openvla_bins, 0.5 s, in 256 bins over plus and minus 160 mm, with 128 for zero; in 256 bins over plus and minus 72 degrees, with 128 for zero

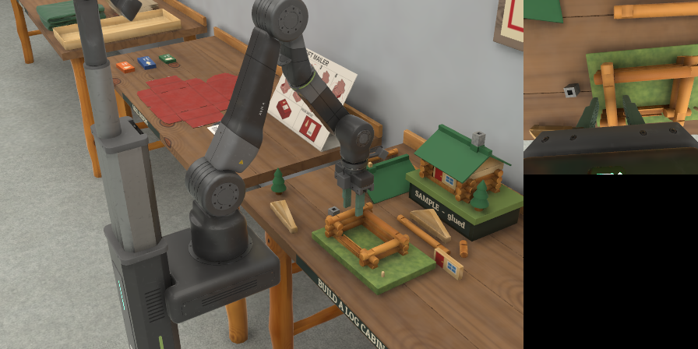R 249 89 1710, 5 87 50, 51 41 -76, 42. Base. Camera 1036, -4 -86 -50

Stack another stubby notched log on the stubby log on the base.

178 125 101 127 112 119 97 128 128 128
